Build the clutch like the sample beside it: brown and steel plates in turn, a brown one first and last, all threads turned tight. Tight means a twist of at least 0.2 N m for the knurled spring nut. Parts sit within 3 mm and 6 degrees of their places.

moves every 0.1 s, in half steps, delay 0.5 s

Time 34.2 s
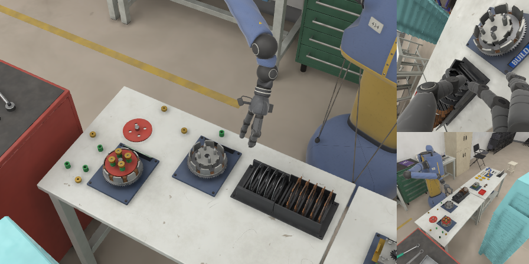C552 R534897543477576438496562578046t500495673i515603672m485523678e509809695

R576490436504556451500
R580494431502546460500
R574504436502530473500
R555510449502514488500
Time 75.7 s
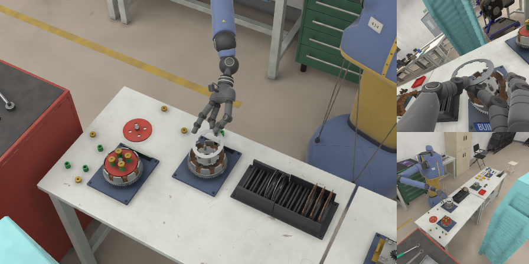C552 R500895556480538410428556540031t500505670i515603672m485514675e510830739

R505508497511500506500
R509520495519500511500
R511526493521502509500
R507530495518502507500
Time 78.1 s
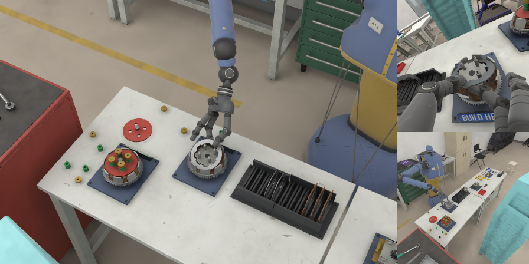C552 R500911555478557421426544552048t500493676i515603672m485524673e508827728

Rt500501499m500487497
Rm500488495
Rm500495496
R506496502m500503498
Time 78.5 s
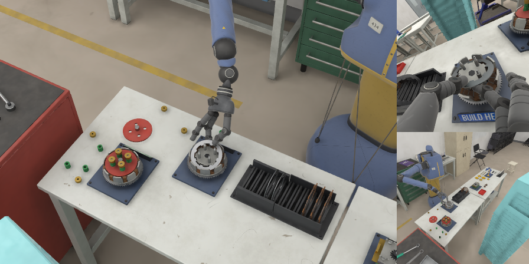C552 R500911555478557421426544552043t500500673i515603672m485528677e508827728

R513492516t500502499m500508498
R522488533m500509499
R526486540t500503499m500511500
R525488536t500500501m500505502
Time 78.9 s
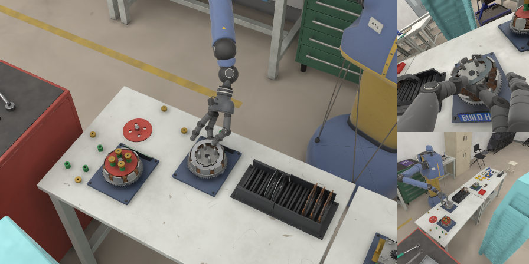C552 R500911555478557421426544552036t500501672i515603672m485517675e508827728

R517494520t500495502m500497503
Rt500493502m500493502
R503498500t500494502m500494503
Rt500496501
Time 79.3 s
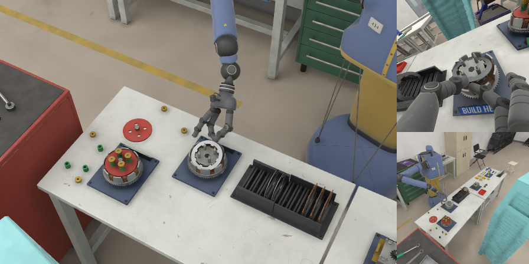C552 R502910560478557421427544552039t500502671i515603672m485525673e509827732

hold
hold
Rt500499500
R503496500
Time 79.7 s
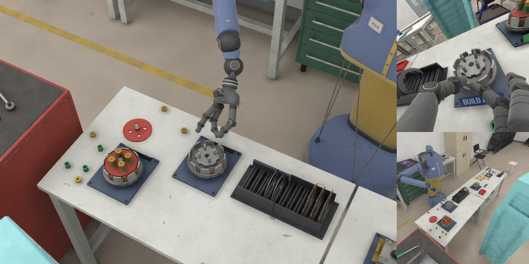C552 R505909564478557421426544552043t500498673i515603672m485524676e510827736

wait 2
R520482491
R542470478500502497500e496482476
R564466460499506494500e492472447
R577466447502512488500e490470424
R579472446504524477500e490478406
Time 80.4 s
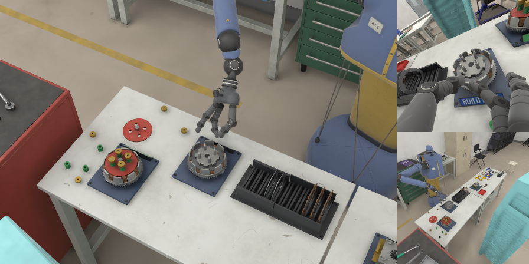C552 R505909564478557421426544552046t500494674i515603672m485522678e510827737

R573476449504536467500
R568478452504540464500
R564478454505540463500
R564482454505542460500
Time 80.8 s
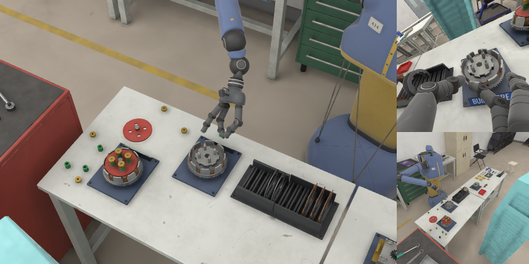C552 R510905561478557421428545553046t500494674i515603672m485522678e509823731

R565484453505546457500e516458383
R565484450505548457500e523458381
R570482447506548455500e527466382
R577484442505554450500e529478386
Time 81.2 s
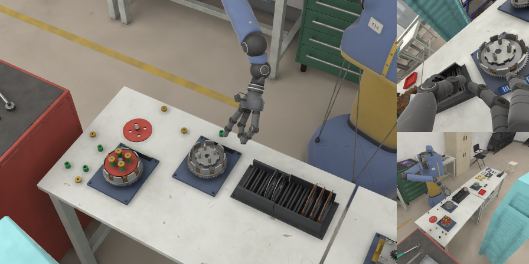C552 R528899548474564428454558567046t500494674i515603672m485522678e508816709

R579484439505556447500e532488389
R581486437506558445500e532502396
R581486437506558445500e531510406
R582490436505556447500e528520416
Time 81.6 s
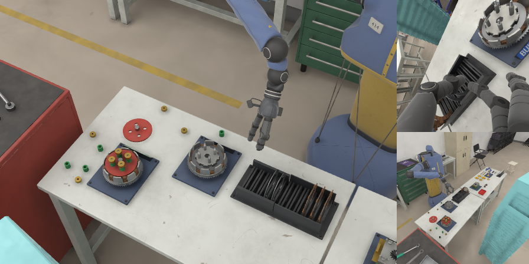C552 R540897540474573437492564577046t500494674i515603672m485522678e511807683

R585492432504552451500e528528419
R582498433502538466500e530526423
R574504439501522480500e532524427
R558510452499510492500e526520444
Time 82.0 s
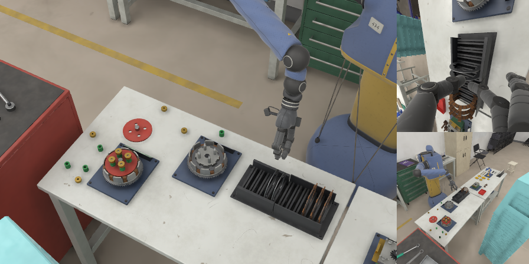C552 R559894525483585450552551569046t500494674i515603672m485522678e518804659

R538512467e518516463
R517504483e507510485
Re500506497
hold
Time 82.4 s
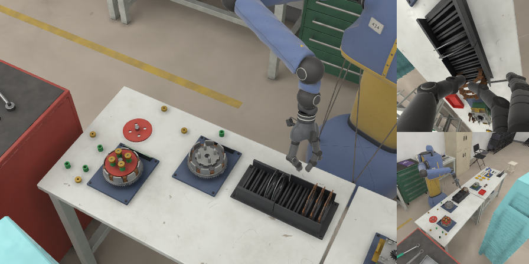C552 R576893511496590457586524544046t500494674i515603672m485522678e525807641

R504498501
hold
hold
R503498500
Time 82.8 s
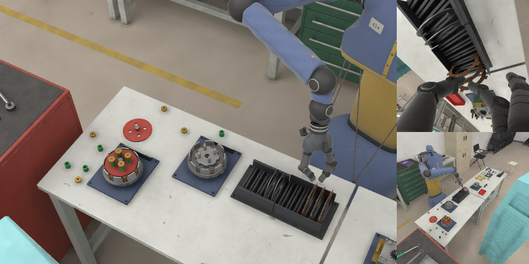C552 R585896503498590457589521540046t500494674i515603672m485522678e530809632

R503500500
hold
hold
hold
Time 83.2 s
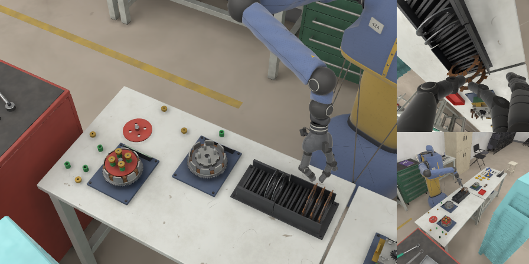C552 R585896503498590457589521540046t500494674i515603672m485522678e530810631

R500514497501498498500
R496530492
R495536491
R498530490498498499500
R498524490
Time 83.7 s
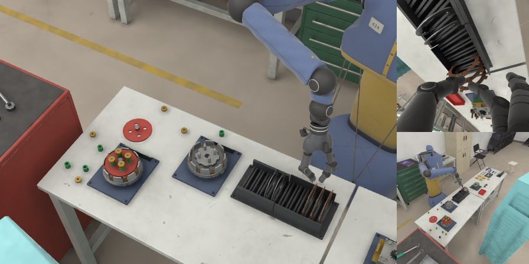C552 R585896503498590457589521540046t500494674i515603672m485522678e530810631

R498522493
R501514496
hold
hold
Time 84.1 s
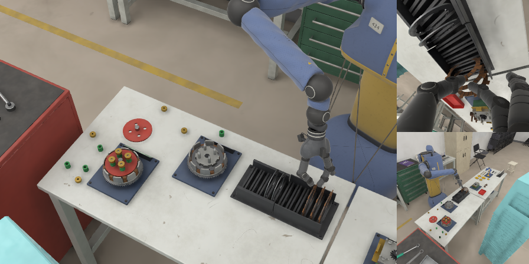C552 R584902502499591458589520541046t500494674i515603672m485522678e530814630

hold
hold
hold
R502496501
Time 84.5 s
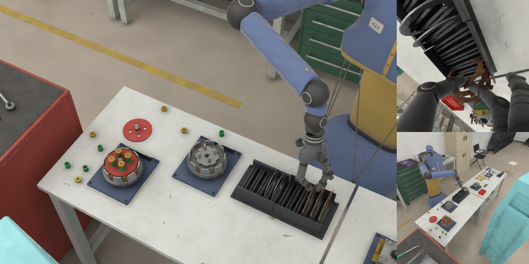C552 R583907500500590457589520542046t500494674i515603672m485522678e529817630

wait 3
Rt500510494m500483494
hold
Rt500508495m500484494
Rt500508495m500483492
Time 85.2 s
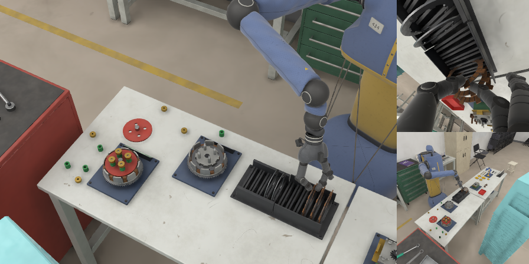C552 R583906501500590457589520542046t500494674i515603672m485522678e529817630

Rt500510494
Rt500512493
Rt500514493
Rt500515492
hold
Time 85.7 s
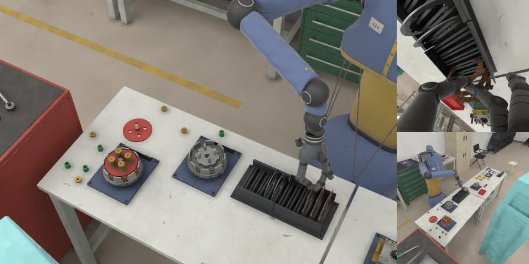C552 R583906500500590457589520542036t500500670i515603672m485514675e529817630

hold
R503484500
R503468500
R503450500e506470502
R503440500
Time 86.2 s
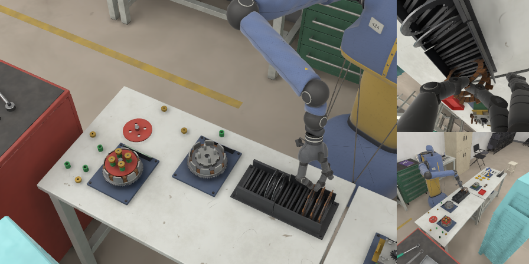C552 R583906500500590457589520542033t500503670i515603672m485514675e529817630

R503418500
R500402500
R486402507
R470416517502500501500
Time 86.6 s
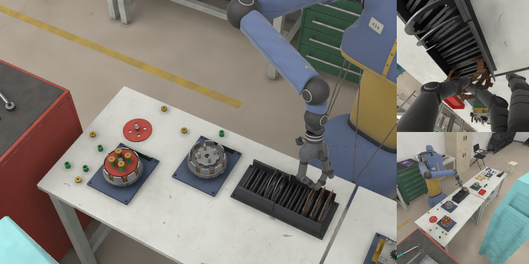C552 R583903500500590457589520542033t500504670i515603672m485514675e529816631

R443432534501496508500e486458548
R421450551502488517500e478460565
R413468561500472534500e479462566
R414482563501460552500e485458565
